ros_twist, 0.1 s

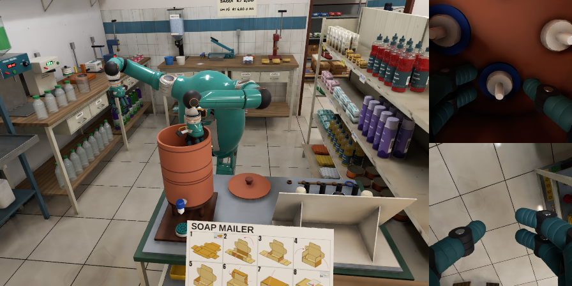R 291 -394 1110, 0 0 -100, 2 100 0, 28, tips 0 -23 145, 12 22 146, -12 22 147. L 522 157 1076, 1 -1 -100, -52 -86 0, 44, tips 0 31 145, 12 -30 146, -12 -31 146. Base. Camera 1433 622 1666, -81 -34 -47, -36 93 -4

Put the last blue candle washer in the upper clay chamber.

right_twist: {linear: {x: 0.000, y: 0.000, z: 0.000}, angular: {x: 0.00, y: 0.00, z: 0.00}}
right_gripper: {position: 0.028}
right_thumb: {thumb_x: 0.000, thumb_y: 0.000, thumb_z: 0.000}
right_index: {index_x: 0.000, index_y: 0.000, index_z: 0.000}
right_middle: {middle_x: 0.000, middle_y: 0.000, middle_z: 0.000}
left_twist: {linear: {x: 0.008, y: -0.007, z: 0.109}, angular: {x: 0.01, y: -0.04, z: 0.00}}
left_gripper: {position: 0.045}
left_thumb: {thumb_x: 0.000, thumb_y: 0.012, thumb_z: -0.001}
left_index: {index_x: 0.000, index_y: 0.000, index_z: 0.000}
left_middle: {middle_x: 0.000, middle_y: 0.000, middle_z: 0.000}
cmd_vel: {linear: {x: 0.000, y: 0.000}, angular: {z: 0.00}}
